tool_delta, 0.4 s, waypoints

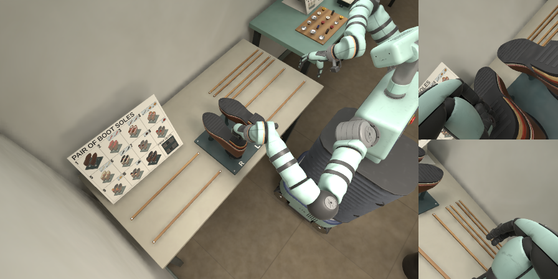R 417 837 779, 0 100 0, -75 0 66, 71, tips 12 -3 104, 18 81 105, 3 81 105. L 116 938 512, -1 100 1, 74 2 -67, 0, tips 18 -37 67, 15 -39 104, 5 -36 63. Base. Camera 1158, 0 88 47, 100 1 0

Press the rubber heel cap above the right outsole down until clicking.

R501501500500500500500t500500500i500499500m500500500 L500502511498500500500t500499500i500498501m500500500 B500500500
